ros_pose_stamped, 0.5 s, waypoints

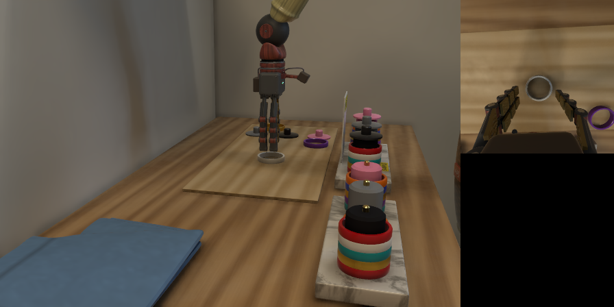R 616 -177 63, -1 1 -100, -10 -100 -1, 84. Base. Camera 506 1030 372, 17 -95 -27, -98 -18 -1
pose: {position: {x: 0.6161, y: -0.1771, z: 0.0633}, orientation: {x: -0.999, y: 0.048, z: 0.005, w: 0.006}}
gripper: {position: 0.0839}
base: {forward: 0.0000, left: 0.0000, turn_left: 0.000}

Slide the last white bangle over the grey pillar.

pose: {position: {x: 0.6194, y: -0.1835, z: 0.0615}, orientation: {x: -0.999, y: 0.052, z: -0.001, w: 0.001}}
base: {forward: 0.0001, left: -0.0001, turn_left: 0.000}
